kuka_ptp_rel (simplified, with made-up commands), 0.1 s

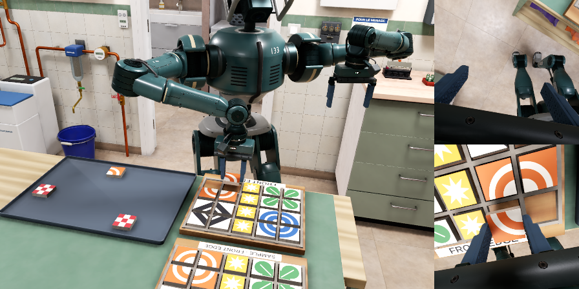R joints 98 43 -111 120 -93 74 104, 377 -152 61, 1 -1 -100, -46 -89 0, 47. L joints 116 65 -90 129 -67 101 -126, 320 241 244, 0 1 -100, -22 -98 0, 110. Torso joints 409. Base. Camera 1247 -456 640, -85 25 -46, 26 96 3

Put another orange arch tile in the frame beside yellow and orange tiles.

R: PTP_REL {A1 -0.65, A2 -0.14, A3 -0.34, A4 -0.22, A5 -0.76, A6 -0.47, A7 0.11}
R: GRIP(38.0)
